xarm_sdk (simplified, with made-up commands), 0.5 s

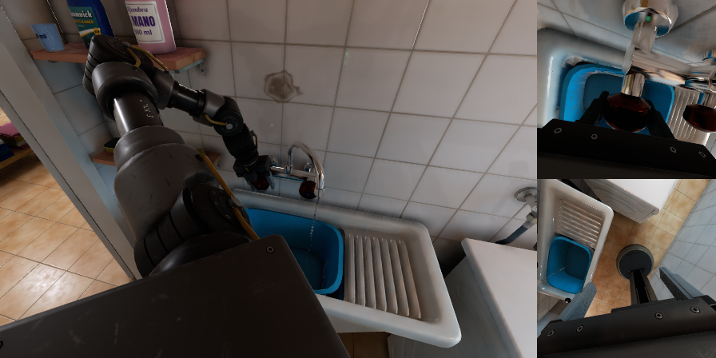R 384 39 1307, 0 0 -100, 0 -100 0, 110. L 291 641 975, 34 3 -94, 77 -59 26, 61. Camera 82 79 1494, 29 72 -63, 93 -38 0
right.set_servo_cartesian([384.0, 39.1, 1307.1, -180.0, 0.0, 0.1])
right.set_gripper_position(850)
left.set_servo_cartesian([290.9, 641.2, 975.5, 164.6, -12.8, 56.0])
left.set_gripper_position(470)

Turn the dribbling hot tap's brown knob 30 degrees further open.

right.set_servo_cartesian([384.5, 39.7, 1306.9, -180.0, 0.0, 0.0])
left.set_servo_cartesian([295.9, 636.9, 978.5, 142.1, -10.3, 60.6])
left.set_gripper_position(394)
